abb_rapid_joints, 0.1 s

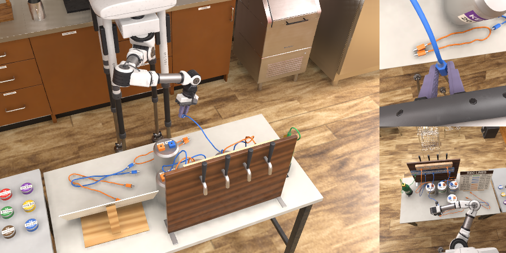R joints 37 106 -97 132 -89 92 83, 583 100 950, 13 -31 -94, 17 -93 33, 17. Torso joints 679. Base. Camera 2066 -445 2450, -66 26 -71, 36 93 1
MoveAbsJ [36.7,106.2,-97.2,131.9,-88.7,92.5,82.7], vmax, fine, tool0;
g_MoveTo 17.5;
Set_torso [678.7];
Set_base [0.0,0.0,0.0];

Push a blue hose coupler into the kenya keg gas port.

MoveAbsJ [45.8,109.5,-91.1,134.1,-94.4,89.1,87.4], vmax, fine, tool0;
g_MoveTo 0.0;
Set_base [0.1,0.0,0.0];
